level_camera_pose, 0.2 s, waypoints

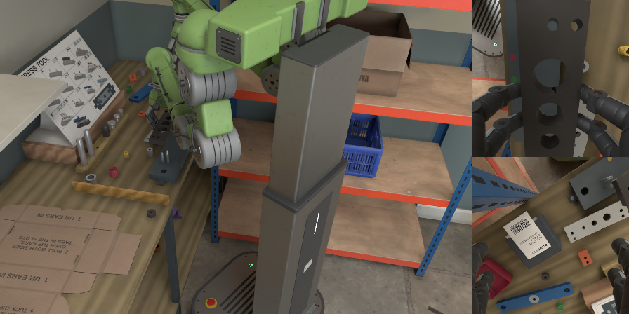R -175 719 1526, 0 100 0, -65 0 -76, 126, tips 18 -74 147, 18 74 147, -18 74 147, -18 -74 147. L -227 857 1273, -1 100 1, -99 -1 16, 51, tips 18 33 146, 18 -34 146, -18 -34 146, -18 34 146. Base. Camera 985, 2 62 79, 100 -3 0
R456680632500600500435500424126t500500500i500500500m500500500r500500500 L443714568499600501401499516051t500500500i500500500m500500500r500500500 B500500500

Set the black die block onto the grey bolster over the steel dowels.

R456680631500600500435500424126 L444719568499600501402499518036t500465486i500551474m500551475r500450475
